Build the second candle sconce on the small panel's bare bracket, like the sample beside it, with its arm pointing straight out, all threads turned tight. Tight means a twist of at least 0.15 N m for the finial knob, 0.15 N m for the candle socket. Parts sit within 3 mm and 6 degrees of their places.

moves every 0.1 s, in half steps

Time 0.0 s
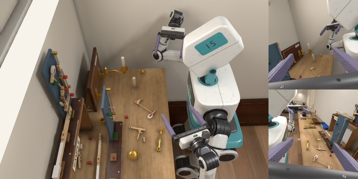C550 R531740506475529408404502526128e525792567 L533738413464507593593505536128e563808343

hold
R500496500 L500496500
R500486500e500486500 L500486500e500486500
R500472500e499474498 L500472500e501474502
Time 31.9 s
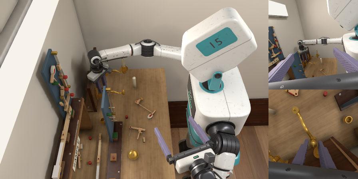C550 R435791491501600500449501414031e504734517 L524702374465507593594505535128e553772303

R500500500500390500500
R500500500500398500468
R500500500499436498500
R501500502499476498500
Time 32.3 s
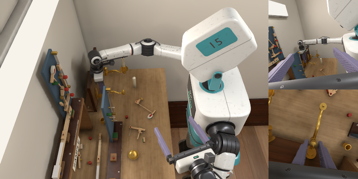C550 R435791491502600501515500401031e504733517 L524702374465507593594505535128e553772303

R500500500
hold
hold
hold
hold
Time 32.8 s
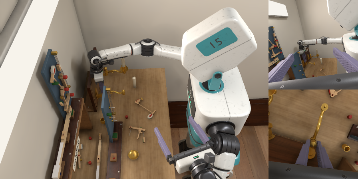C550 R435791491502600500517500401021e504733516 L524702374465507593594505535128e553772303

R501500502501546502500
R501500502502592501500
R501500502502608499500
R501500502502610499500
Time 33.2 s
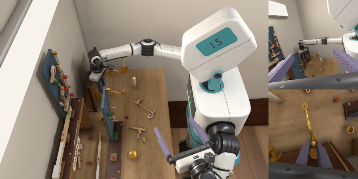C550 R435791491501600500454500411021e504733517 L524702374465507593594505535128e553772303

R501500502504610501500
R501500502504610499500
R501500502502610499500
R501500502502610499500
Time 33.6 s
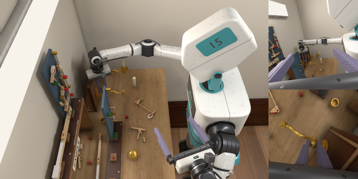C550 R435791491501600500404501473021e504734517 L524702374465507593594505535128e553772303

R501500502502610499500e496512493
R501500502504610499500
R501500502504610499500
R501500502502610501500
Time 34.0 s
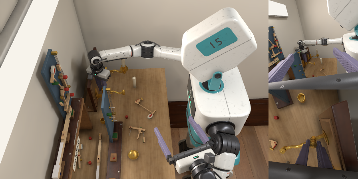C550 R435791491502600500415501553021e504736516 L524702374465507593594505535128e553772303

R501500502502610501500
R501500502502610499500
R501500502502610501500
R501500502504610501500
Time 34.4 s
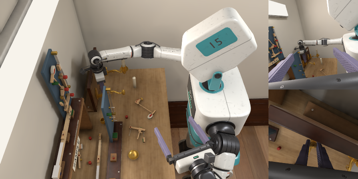C550 R435791491501600500481500598021e504737516 L524702374465507593594505535128e553772303

R501500502504610499500
R501500502504612499500
R501500502504612501500
R501500502504610501500
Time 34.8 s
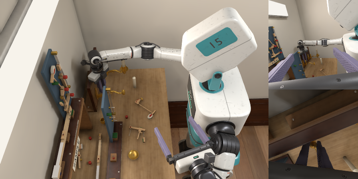C550 R435791491501600500560499580021e504738515 L524702374465507593594505535128e553772303

R501498502502610501500
R501498502502610499500
R501498502502610499500e495510489
R501498502504610499500
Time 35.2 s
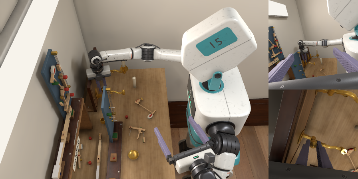C550 R435791491501600500600499510021e504740514 L524702374465507593594505535128e553772303

R501498502504610499500
R501498502502610499500
R501498502502610499500
R501498502502602499510
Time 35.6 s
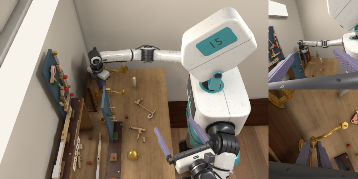C550 R435791491501600500575499434021e504742513 L524702374465507593594505535128e553772304

R501498502502566499500
R501498502502526499500
hold
R500498500500494500500
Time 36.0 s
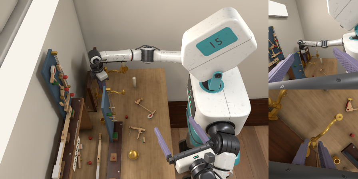C550 R435791492502600500560499420031e504742512 L524702374465507593594505535128e553772304

R499500498500454500500
R499500498498412501500
R499500498498394501500
R500500500498390501500
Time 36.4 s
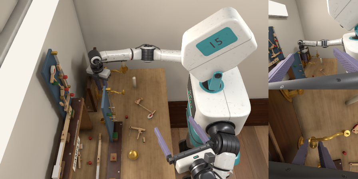C550 R435791491501600500596499472031e504741513 L524702374465507593594505535128e553772304

R500500500499390498500
R500500500499390498500
R499500498498390501500
R500500500498390501500
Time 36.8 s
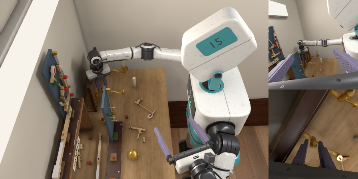C550 R435791491501600501586499552031e504739514 L524702374465507593594505535128e553772304

R500500500498390499500
R500500500498390499500e500498500
R500500500498390501500
R500500500498390501500
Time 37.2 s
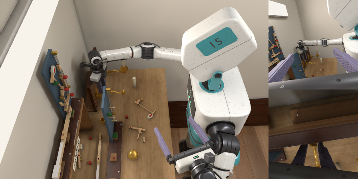C550 R435791491501600501520499598031e504738515 L524702374465507593594505535128e553772304

R498500501498390499500
R498500501498390499500
R500500500498390501500
R502500501498390501500
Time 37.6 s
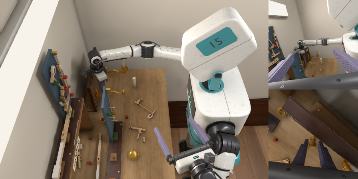C550 R435791492501600500441500581031e504736516 L524702374465507593594505535128e553772304

R500500500498390499500
R499500498499390498500
R499498498498390501500
R500500500498390501500
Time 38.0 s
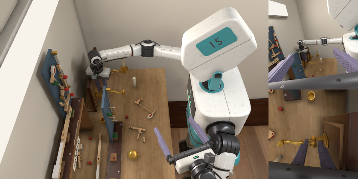C550 R435791491501600500401501511031e504735516 L524702374465507593594505535128e553772304

R501500502498390499500
R500500500499390498500
R499500498498390501500
R500500500498390501500
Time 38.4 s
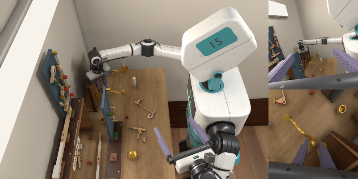C550 R435791491501600500425501434031e504733517 L524702374465507593594505535128e553772304

R501500502498390499500
R500500500499390498500
R500500500500390500500
R500500500498398501468
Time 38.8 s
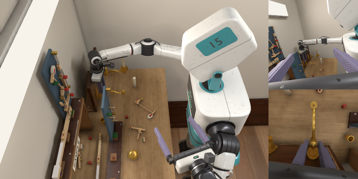C550 R435791491501600501497501400031e504732517 L524702374465507593594505535128e553772304

R500500500498436499500
R500500500500474500500
hold
hold
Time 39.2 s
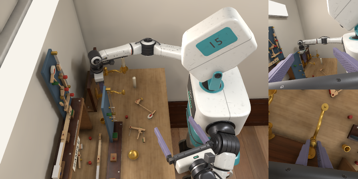C550 R435791491501600500517500402021e504732517 L524702374465507593594505535128e553772304

hold
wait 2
R501500502500546500500e497510497
R501500502502592499500
R501500502502610499500
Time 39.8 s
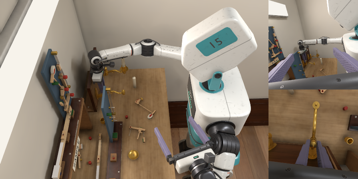C550 R435791491501600500484501401021e504733517 L524702374465507593594505535128e553772303

R501500502502610499500
R501500502502610501500
R501500502504610501500
R501498502502610499500
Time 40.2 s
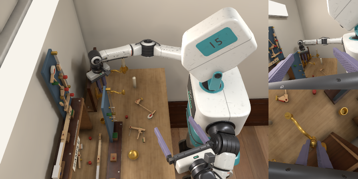C550 R435791491501600500416501445021e504734517 L524702374465507593594505535128e553772303

R501498502502610499500
R501498502502610499500
R501498502502610499500
R501498502502610499500
